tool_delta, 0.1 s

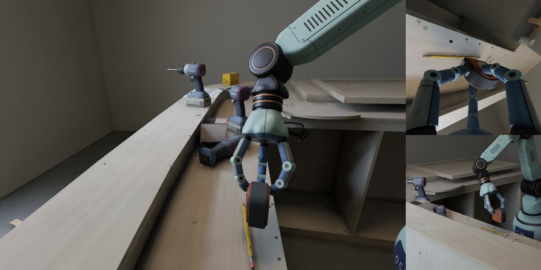R 103 251 362, -16 85 -50, -25 -53 -81, 37, tips 0 -24 145, 23 12 146, -25 13 146. Camera 358, -1 36 93, 100 4 0

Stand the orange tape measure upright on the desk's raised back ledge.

R473516469499491515485t500505498i489495496m512496496
